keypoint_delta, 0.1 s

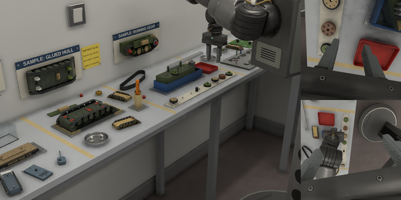R 427 187 1787, 0 100 0, 92 0 -40, 110. L 287 604 1757, 0 100 0, -74 0 67, 43. Base. Camera 694, -1 42 91, 100 2 0

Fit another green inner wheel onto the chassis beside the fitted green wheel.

R499500500 L551524505501500501501499501 B500500500
